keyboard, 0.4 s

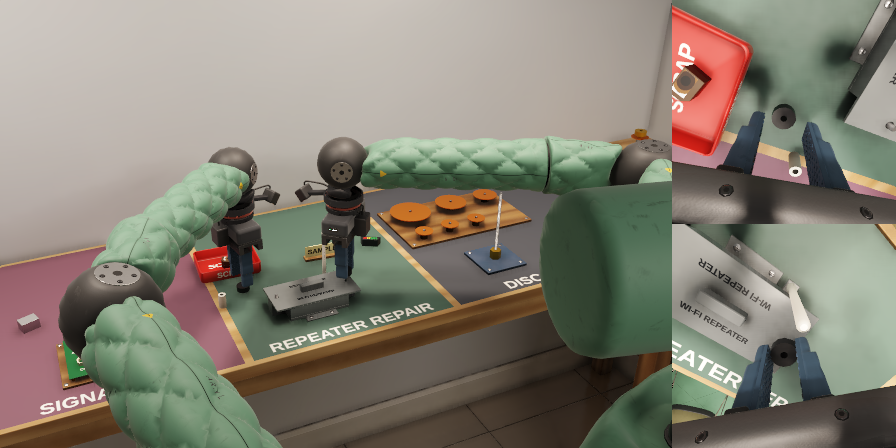R 4 720 1186, 0 100 0, 33 0 95, 23. L -190 740 1200, 0 100 0, 53 0 -85, 38. Camera 1560, -1 47 88, 100 2 0

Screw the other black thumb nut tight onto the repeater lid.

R> d1 f8 x23 L> d1 w1
